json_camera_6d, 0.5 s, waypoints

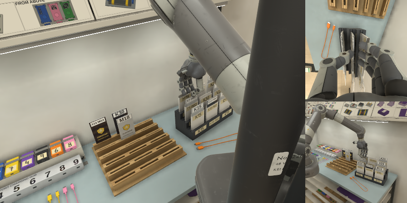R 191 -51 962, 2 77 64, -58 -51 64, 13, tips 0 -19 176, 30 17 178, 0 17 178, -30 17 178. Camera 735, -11 -84 -53
{"arm": {"position": [0.191, -0.051, 0.962], "rotation": [-0.817, 0.381, -0.434, -0.577, -0.513, 0.636], "gripper": 0.013, "thumb": [0.000, -0.019, 0.176], "index": [0.030, 0.017, 0.178], "middle": [0.000, 0.017, 0.178], "ring": [-0.030, 0.017, 0.178]}}

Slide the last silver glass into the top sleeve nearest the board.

{"arm": {"position": [0.114, -0.051, 0.939], "rotation": [-0.825, 0.372, -0.426, -0.566, -0.529, 0.633], "gripper": 0.013, "thumb": [0.000, -0.019, 0.176], "index": [0.030, 0.017, 0.178], "middle": [0.000, 0.017, 0.178], "ring": [-0.030, 0.017, 0.178]}}
